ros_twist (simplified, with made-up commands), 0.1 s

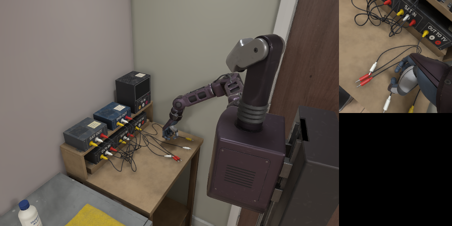R 389 -401 860, -42 21 -88, 91 3 -42, 8, tips 14 24 90, 15 52 91, 5 37 62, -8 34 55, -18 33 50. Base. Camera 56 538 1619, 30 -80 -51, -93 -37 3

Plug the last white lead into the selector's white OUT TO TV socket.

twist: {linear: {x: -0.034, y: -0.022, z: -0.002}, angular: {x: 0.07, y: -0.05, z: 1.84}}
gripper: {position: 0.010}
thumb: {thumb_x: 0.000, thumb_y: 0.000, thumb_z: 0.000}
index: {index_x: 0.000, index_y: 0.000, index_z: 0.000}
middle: {middle_x: 0.000, middle_y: 0.000, middle_z: 0.000}
ring: {ring_x: 0.000, ring_y: 0.000, ring_z: 0.000}
little: {little_x: 0.000, little_y: 0.000, little_z: 0.000}
cmd_vel: {linear: {x: 0.000, y: 0.000}, angular: {z: 0.00}}
